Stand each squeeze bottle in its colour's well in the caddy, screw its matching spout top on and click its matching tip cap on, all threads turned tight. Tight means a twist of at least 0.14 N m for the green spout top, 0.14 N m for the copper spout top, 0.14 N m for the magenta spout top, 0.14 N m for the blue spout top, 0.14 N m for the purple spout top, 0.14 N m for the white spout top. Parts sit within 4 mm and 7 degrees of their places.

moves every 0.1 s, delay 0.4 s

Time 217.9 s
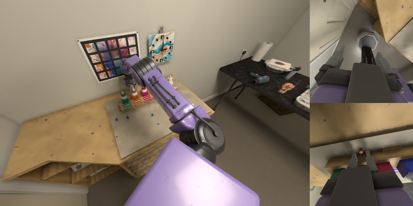C548 R457641401508598484588500547028e488556340 L406566241500600500561500579094e405532160 E448548

hold
R500500500500500500472
hold
hold
hold
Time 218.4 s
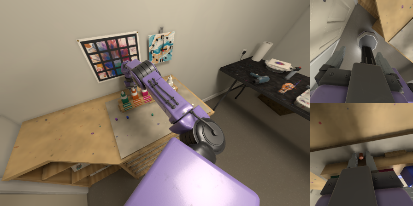C548 R457646401508598484588500547028e488559341 L406566241500600500561500579094e405532160 E448548

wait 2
R500484500
R500467500
R500449500
R501440498
R501436498
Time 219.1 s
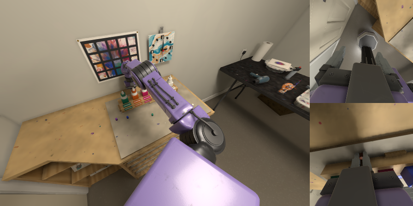C548 R457646401508598484588500547012e488559341 L406566241500600500561500579094e405532160 E448548

R502437495500500499500
R505444483
R509453469
R511467463e504453465
R511480465e502464468
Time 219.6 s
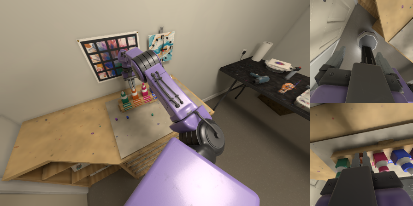C548 R457625401508599485588500547012e490549338 L406566241500600500561500579094e405532160 E448548

R508492475
R505498485
hold
hold
hold
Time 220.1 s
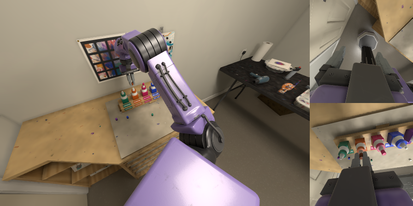C548 R460609390508599485588500547012e493531328 L406566242500600500561500579094e404532161 E448548

hold
hold
hold
R500504500
R500508500
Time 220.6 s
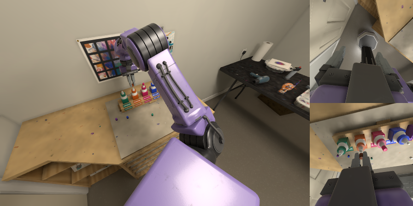C548 R461609387509598485588500547012e493528324 L406566241500600500561500579094e405532160 E448548

R501511499
R501511499
R500510499
R500509500
hold
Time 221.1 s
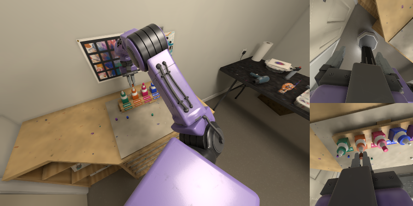C548 R461610387509598485588500547012e493528324 L406566241500600500561500579094e405532160 E448548

hold
hold
hold
R500506500
R500509500
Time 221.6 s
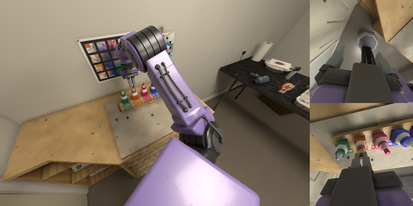C548 R461613387509598485588500547012e492530325 L406566241500600500561500579094e405532160 E448548

R500512500
R500515500
R500516500
R500517500
hold
R500515500
R500509500
